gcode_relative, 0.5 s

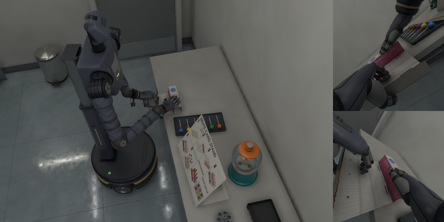R 398 11 781, 11 19 -98, 42 88 22, 33, tips 55 104 74, 28 147 93, 4 157 97, -18 148 94, -40 122 85. L 286 82 766, 30 7 -95, -92 -22 -31, 48, tips 15 -13 124, 21 -77 125, 4 -75 124, -13 -78 122, -27 -79 110. Base. Camera 539 -1342 2453, -7 63 -78, 100 4 -6

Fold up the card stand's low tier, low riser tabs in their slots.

T1 G91 G1 X-0.3 Y-0.4 Z0.0 A0.0 B0.0 C0.0 S17.5
T1 M100 (index) -0.8 -1.2 1.3
T1 M100 (middle) 0.5 -4.6 3.3
T1 M100 (ring) -0.7 -3.4 2.2
T2 G91 G1 X4.8 Y1.0 Z7.4 A-4.6 B18.4 C-0.8 S30.7
T2 M100 (thumb) 0.8 -14.3 -1.7
T2 M100 (index) -0.1 8.3 -0.9
T2 M100 (middle) -0.1 2.1 -0.2
T2 M100 (ring) 0.0 6.0 0.0
T2 M100 (little) 0.1 5.1 0.0
